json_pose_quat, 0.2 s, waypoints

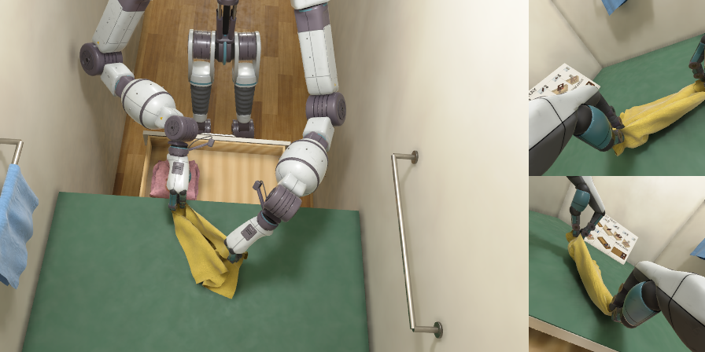R 573 -160 858, 35 -5 -94, 92 -16 35, 0, tips 16 45 153, 30 59 153, 6 66 156. L 759 19 916, 5 -6 -100, -61 79 -8, 0, tips 22 -47 153, 32 -64 156, 5 -60 154. Base. Camera 1246 -87 2385, -45 13 -88, 6 99 11
{"right": {"position": [0.573, -0.160, 0.858], "rotation": [0.132, 0.752, 0.635, 0.119], "gripper": 0.000, "thumb": [0.016, 0.045, 0.153], "index": [0.030, 0.059, 0.153], "middle": [0.006, 0.066, 0.156]}, "left": {"position": [0.759, 0.019, 0.916], "rotation": [0.015, -0.324, 0.945, -0.039], "gripper": 0.000, "thumb": [0.022, -0.047, 0.153], "index": [0.032, -0.064, 0.156], "middle": [0.005, -0.060, 0.154]}, "base": [0.000, 0.000, 0.000]}

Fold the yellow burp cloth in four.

{"right": {"position": [0.580, -0.162, 0.870], "rotation": [0.134, 0.753, 0.633, 0.117], "thumb": [0.024, 0.075, 0.142], "index": [0.028, 0.044, 0.147], "middle": [0.007, 0.055, 0.150]}, "left": {"position": [0.762, 0.021, 0.923], "rotation": [0.017, -0.335, 0.941, -0.048], "gripper": 0.001, "thumb": [0.024, -0.074, 0.143], "index": [0.029, -0.044, 0.146], "middle": [0.006, -0.053, 0.150]}}
